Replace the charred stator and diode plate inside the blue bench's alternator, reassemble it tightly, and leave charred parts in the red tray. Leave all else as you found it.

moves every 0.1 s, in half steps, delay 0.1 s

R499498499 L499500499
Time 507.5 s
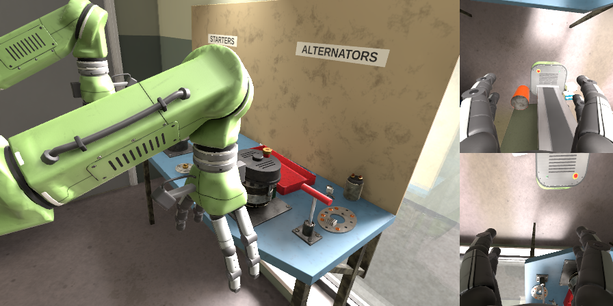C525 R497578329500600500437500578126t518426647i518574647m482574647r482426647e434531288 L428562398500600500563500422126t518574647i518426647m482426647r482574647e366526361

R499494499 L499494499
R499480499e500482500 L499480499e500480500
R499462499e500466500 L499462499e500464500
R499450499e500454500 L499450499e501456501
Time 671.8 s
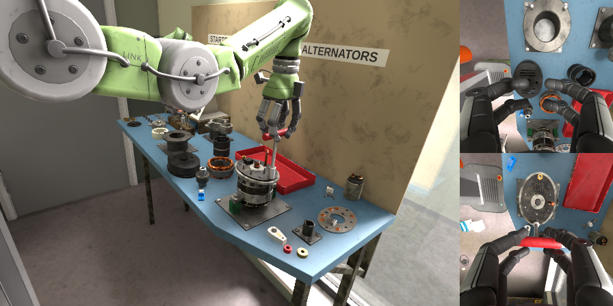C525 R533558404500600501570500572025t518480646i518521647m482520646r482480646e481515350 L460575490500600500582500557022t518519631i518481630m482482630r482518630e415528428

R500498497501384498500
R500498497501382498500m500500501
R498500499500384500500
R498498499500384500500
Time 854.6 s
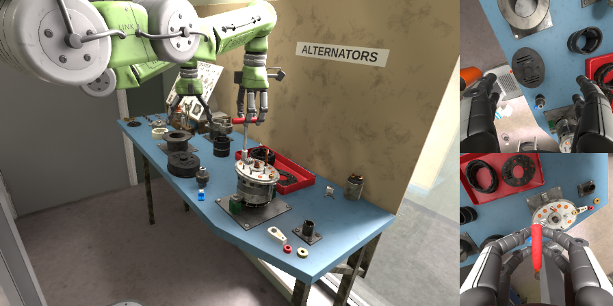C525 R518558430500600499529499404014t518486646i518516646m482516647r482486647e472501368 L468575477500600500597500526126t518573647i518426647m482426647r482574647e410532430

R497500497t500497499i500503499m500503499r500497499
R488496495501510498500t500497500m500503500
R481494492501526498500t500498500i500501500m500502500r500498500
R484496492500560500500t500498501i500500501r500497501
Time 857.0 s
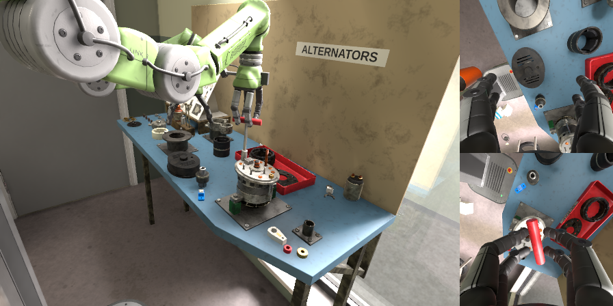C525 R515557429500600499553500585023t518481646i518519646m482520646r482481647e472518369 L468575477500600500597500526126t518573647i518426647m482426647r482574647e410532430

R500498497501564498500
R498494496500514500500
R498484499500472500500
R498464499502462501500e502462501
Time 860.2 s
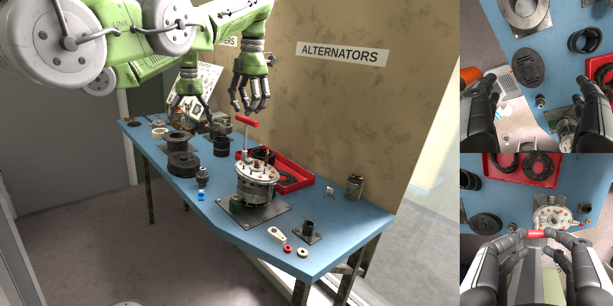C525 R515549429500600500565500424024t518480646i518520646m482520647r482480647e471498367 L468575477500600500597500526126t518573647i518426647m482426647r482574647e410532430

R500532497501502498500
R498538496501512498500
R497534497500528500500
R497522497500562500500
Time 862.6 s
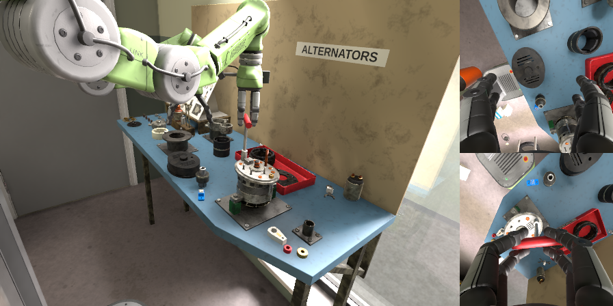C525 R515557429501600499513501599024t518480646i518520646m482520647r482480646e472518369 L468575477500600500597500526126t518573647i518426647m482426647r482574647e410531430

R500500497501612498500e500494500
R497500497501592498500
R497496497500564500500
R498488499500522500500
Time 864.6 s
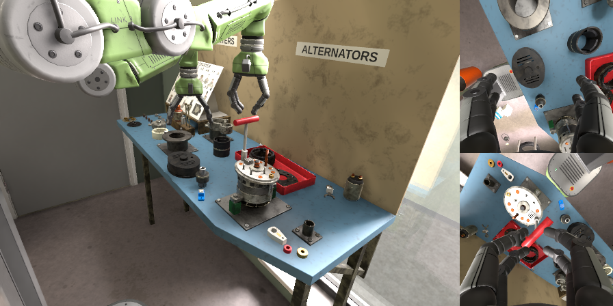C525 R515549429500600500400500509024t518480646i518520647m482520647r482480646e471498367 L468575477500600500597500526126t518573647i518426647m482426647r482574647e410532430

R498496499500380500500e503504503
R497500497500380500500
R500498497500380500500e502496501
R498498496500378500500e503500503
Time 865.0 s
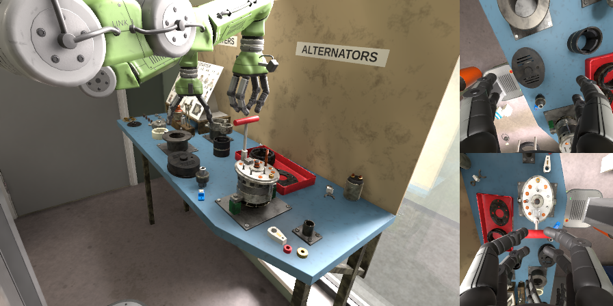C525 R515549429500600500428500430024t518480646i518520647m482520647r482480646e471498367 L468575477500600500597500526126t518573647i518426647m482426647r482574647e410533430

R500498497500380500500e503502503
R498498499500380500500e502502501
R498498499500382500500e502500501
R498498499500400500500
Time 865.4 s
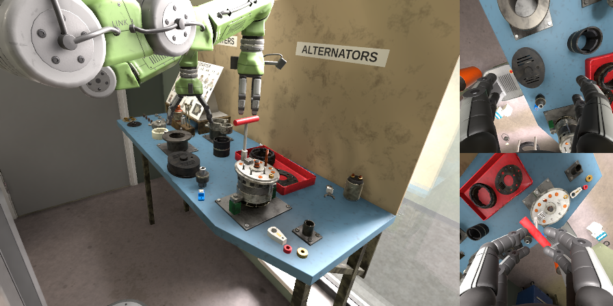C525 R515549429500600500507500400024t518480646i518520647m482520647r482480646e471498367 L468575477500600500597500526126t518573647i518426647m482426647r482574647e410533430

R500500497500424500500e502496501
R500498497501458498500
R498500496500484500500
hold
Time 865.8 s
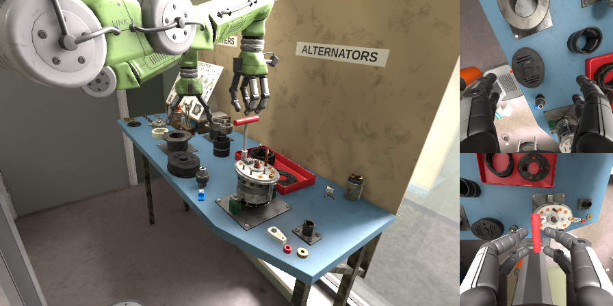C525 R516549429500600500559500419024t518480646i518520647m482520647r482480646e471498367 L468575477500600500597500526126t518573647i518426647m482426647r482574647e410533430

R497500497500500500500
R498498499
R498500499
R500516497
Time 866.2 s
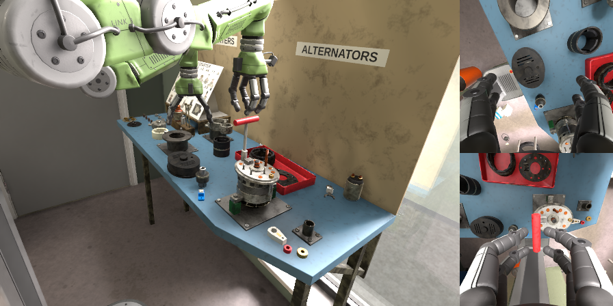C525 R515549429500600500560500420024t518480646i518520647m482520647r482480646e471498367 L468575477500600500597500526126t518573647i518426647m482426647r482574647e410533430

R498532496500502500500
R498540496500510500500
R498536499501524498500
R498522499501558498500
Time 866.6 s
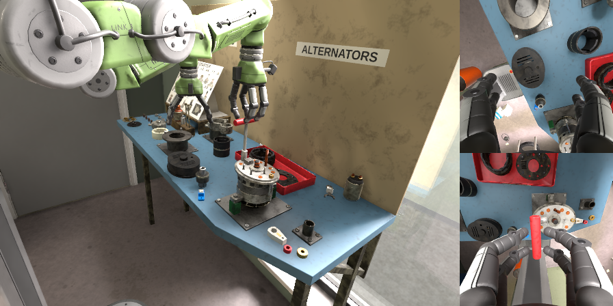C525 R515556429500600500556500417024t518480646i518520647m482520647r482480646e471501367 L468575477500600500597500526126t518573647i518426647m482426647r482574647e410533430

R498506499502592501500
R498498499502610501500
R500498497500616500500
R500500497500616500500m500500499
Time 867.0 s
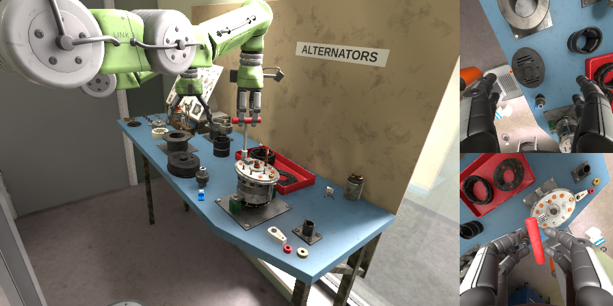C525 R515557429500600500494500400024t518480646i518520647m482520647r482480646e471505367 L468575477500600500597500526126t518573647i518426647m482426647r482574647e410533430

R498500499500618500500
R498498499500618500500
R498498499500618500500
R500498497501618498500
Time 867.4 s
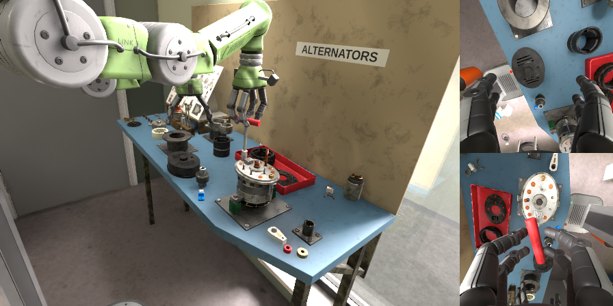C525 R515557429500600500421500438024t518480646i518520647m482520646r482480646e471510367 L468575477500600500597500526126t518573647i518426647m482426647r482574647e410533430

R497498497500618500500
R498498499500618500500
R498498499500618500500m500499500
R500500497502616501500
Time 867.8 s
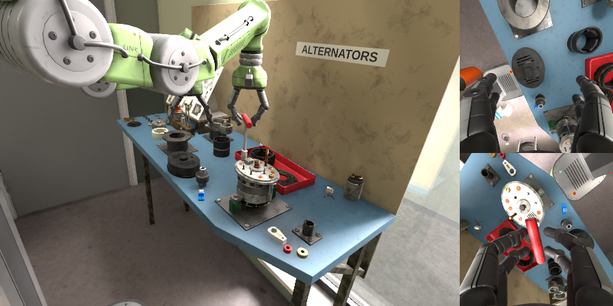C525 R515557429501600500402501518025t518480646i518520647m482521646r482480646e472514368 L468575477500600500597500526126t518573647i518426647m482426647r482574647e410533430

R500498497503616500500
R500500497500616500500
R498498499500618500500e502504504
R498498499500618500500e502496501
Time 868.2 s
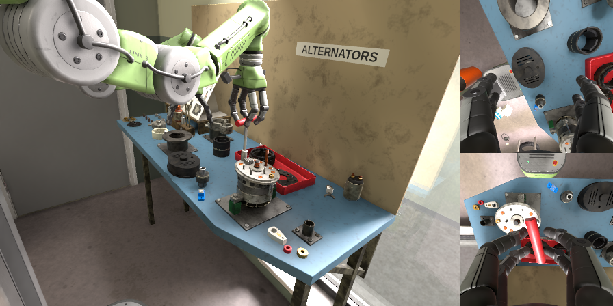C525 R516557429501600500448500585025t518480646i518520647m482520646r482480646e472518369 L468575477500600500597500526126t518573647i518426647m482426647r482574647e410533430

R497500497502618501500
R498500496502616501500e503504503
R500498497500618500500e502498501
R500498497500618500500t500501500e503498503
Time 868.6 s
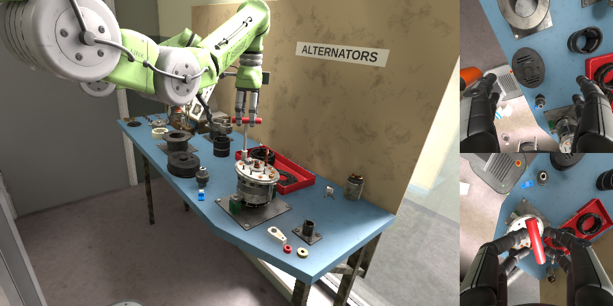C525 R515557429500600500529500596025t518480646i518520647m482520646r482480646e472519369 L468575477500600500597500526126t518573647i518426647m482426647r482574647e410532430

R498498499501614498500e502502501
R498498499501594498500
R500498497500564500500
R500494497500514500500
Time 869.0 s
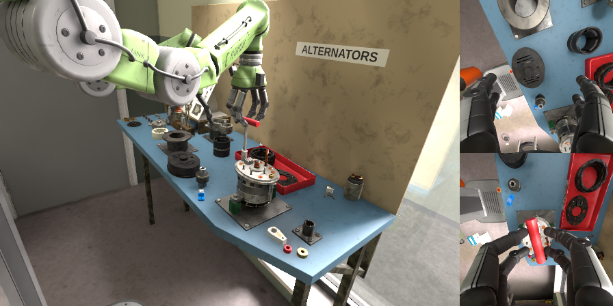C525 R515558429501600500586500552024t518480647i518520647m482520646r482480646e472519369 L468575477500600500597500526126t518573647i518426647m482426647r482574647e410532430

R498486496500470500500
R497464497500462500500e498462499
R497448497500466500500e501442498
R498458499500440500500e500446497
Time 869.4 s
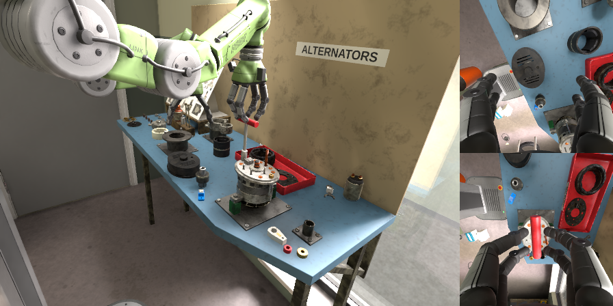C525 R516553429501600500578500563024t518480647i518520647m482520646r482480646e472516369 L468575477500600500597500526126t518573647i518426647m482426647r482574647e410532430

R500484497500402500500e498464496
R500498497500382500500e498474496
R500500497500380500500
R498498499500378500500
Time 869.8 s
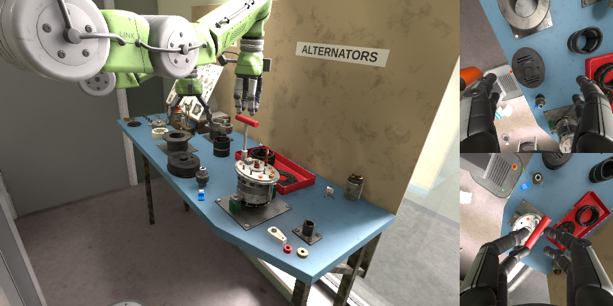C525 R515549429500600500520500598024t518480647i518520647m482520646r482480646e472507368 L468575477500600500597500526126t518573647i518426647m482426647r482574647e410532430

R498498499500378500500
R497498497498378499500
R498500496498378499500
R500498497500376500500
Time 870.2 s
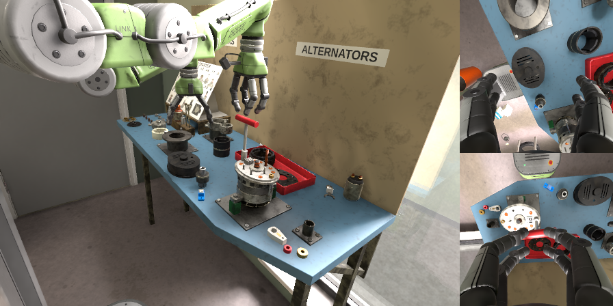C525 R515549429501600500438500578024t518480647i518520647m482520646r482480646e471503368 L468575477500600500597500526126t518573647i518426647m482426647r482574647e410532430

R498498499500378500500
R498498499500378500500
R498500499498378499500
R500498497500376500500e502498501
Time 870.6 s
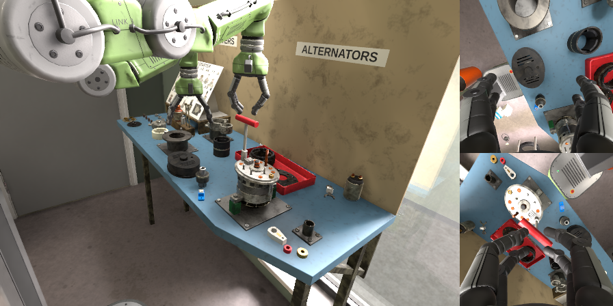C525 R515549429500600500400500502024t518480647i518520647m482520646r482480646e471499367 L468575477500600500597500526126t518573647i518426647m482426647r482574647e410532430

R498498496500376500500
R498498496500378500500e500502500
R498498499501378498500e502500501
R498500499500378500500e502502501
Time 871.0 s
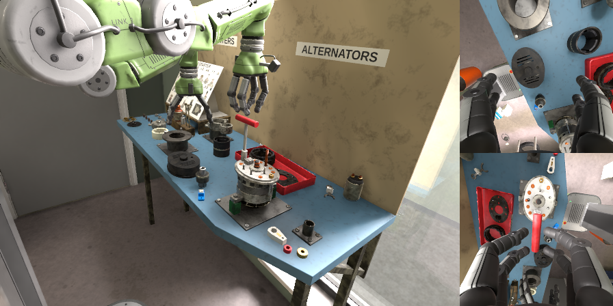C525 R515549429500600500435500424024t518480647i518520647m482520646r482480646e471498367 L468575477500600500597500526126t518573647i518426647m482426647r482574647e410532430

R500498497498378499500e502500501
R500500497498378499500e502502501
R498500499500380500500
R497498497500398500500e502498501
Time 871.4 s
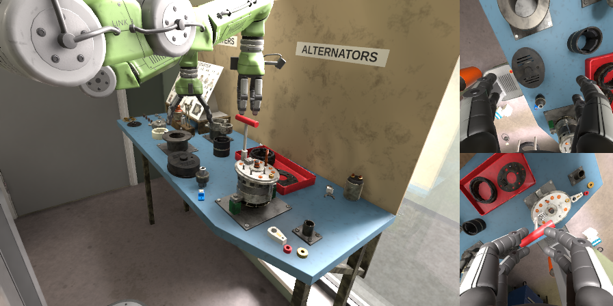C525 R516549429500600500517500401024t518480647i518520647m482520646r482480646e471498367 L468575477500600500597500526126t518573647i518426647m482426647r482574647e410533430

R498496496500422500500
R498498496500456500500
hold
R498500499
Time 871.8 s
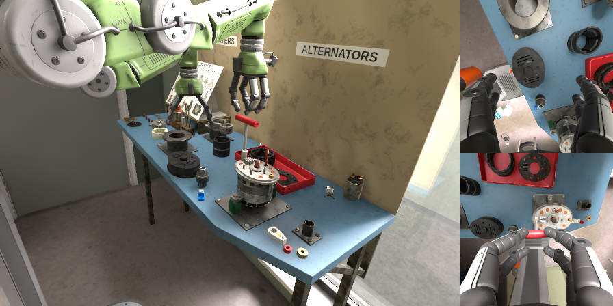C525 R515549429500600500560500420024t518480647i518520647m482520646r482480646e471497367 L468575477500600500597500526126t518573647i518426647m482426647r482574647e410533430

hold
R498502499
R498516499500498500500
R500530497
R500536497502506501500
